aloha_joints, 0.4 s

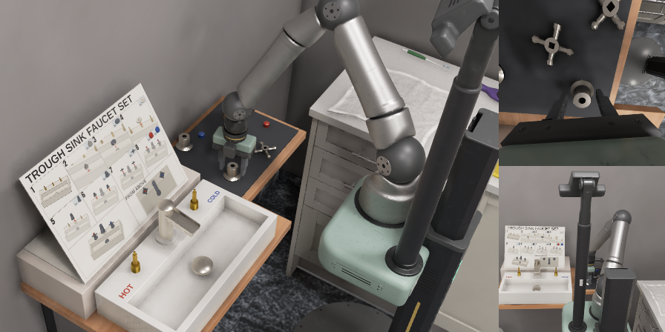R joints 25 42 36 119 -46 33 -57, 478 34 40, 0 0 -100, -98 -19 0, 53. Torso joints 539. Camera -207 1254 1382, 33 -64 -69, -85 -52 7
[0.442, 0.740, 0.629, 2.078, -0.802, 0.583, -0.994, 0.48, 0.539]

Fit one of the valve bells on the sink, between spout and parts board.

[0.442, 0.741, 0.629, 2.078, -0.802, 0.584, -0.994, 0.20, 0.539]
